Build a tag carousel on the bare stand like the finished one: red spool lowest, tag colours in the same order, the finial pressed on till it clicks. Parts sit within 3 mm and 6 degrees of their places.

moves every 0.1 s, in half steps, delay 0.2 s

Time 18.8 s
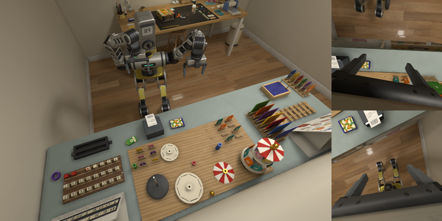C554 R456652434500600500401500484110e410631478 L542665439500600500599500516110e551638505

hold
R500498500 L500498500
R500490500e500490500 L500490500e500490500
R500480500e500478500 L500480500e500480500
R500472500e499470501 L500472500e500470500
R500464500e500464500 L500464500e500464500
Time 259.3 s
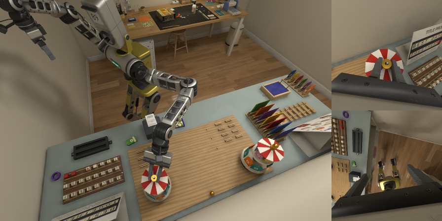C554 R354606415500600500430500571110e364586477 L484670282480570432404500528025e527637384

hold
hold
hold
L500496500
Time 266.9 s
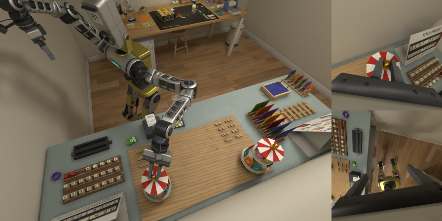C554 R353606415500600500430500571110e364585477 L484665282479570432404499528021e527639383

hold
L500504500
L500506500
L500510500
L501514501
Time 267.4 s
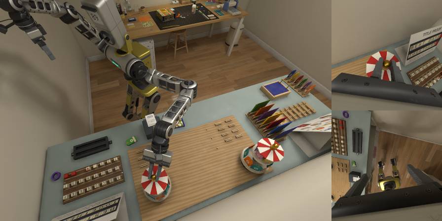C554 R353606415500600500430500571110e364585477 L484665282479570432404499528021e527639383

L501520501
L500524500
L500526500
L500526500
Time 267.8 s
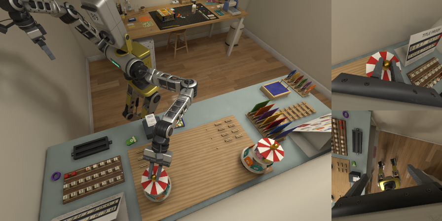C554 R353606415500600500430500571110e364585477 L484665282479569430404499528021e527639384

hold
hold
L500524500
L500520500
L500512500
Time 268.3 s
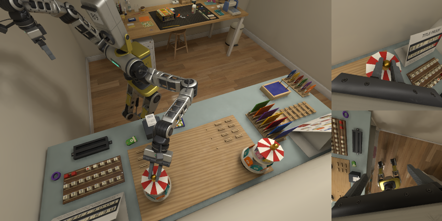C554 R353606415500600500430500571110e364585478 L484665282479568430404499528021e528639384

L501504501
L501500501
L501496501
hold
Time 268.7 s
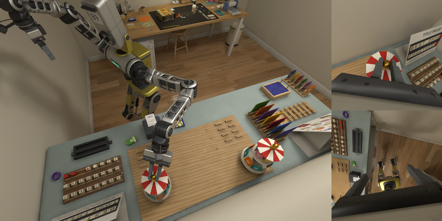C554 R353606415500600500430500571110e364586477 L484666282479570432404499528021e527639383

hold
L500496500500500500517
hold
hold
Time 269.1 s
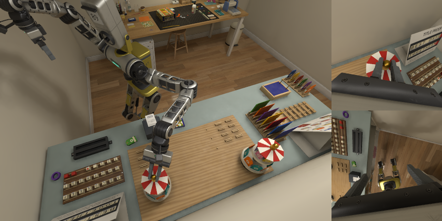C554 R353606415500600500430500571110e364586477 L484666282480571432404499528022e527639383

hold
L500496500
L501486501
L499468504
L497448509
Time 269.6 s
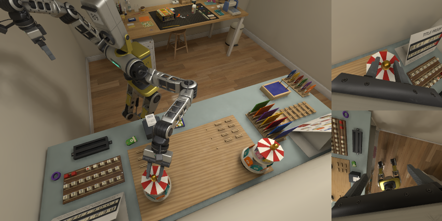C554 R354606415500600500430500571110e364586477 L484665282480571432404499528038e527639383

L496438524e501506501
L494440547
L492454568
L490476585
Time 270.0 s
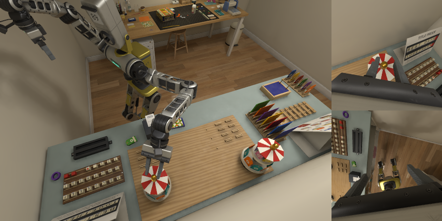C554 R353606415500600500430500571110e364586477 L484653286479570432404499528038e527639384

L490494577
L494502552
L496504527
L499502510
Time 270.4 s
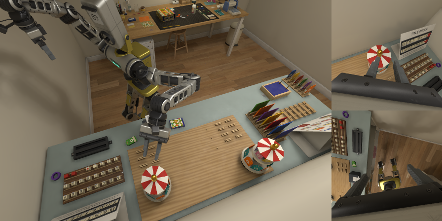C554 R354606415500600500430500571110e364586477 L482648301480570432404500528038e532636393

hold
hold
hold
hold
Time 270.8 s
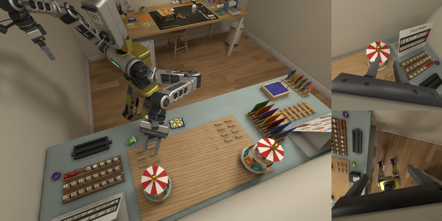C554 R354606415500600500430500571110e364586477 L481648305480570432404500528038e533635396

hold
hold
hold
hold
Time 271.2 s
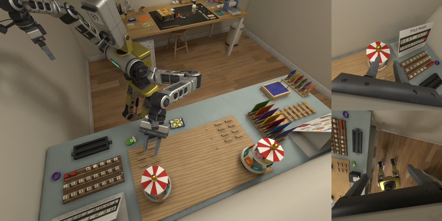C554 R354606415500600500430500571110e364586477 L481648304480570432404499528038e533635396

hold
hold
hold
hold
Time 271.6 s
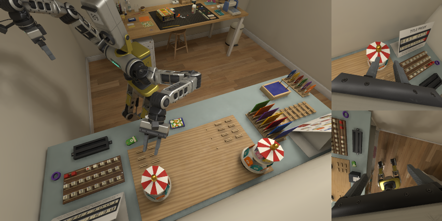C554 R354606415500600500430500571110e364586477 L481648304480570432404499528038e533635396

done
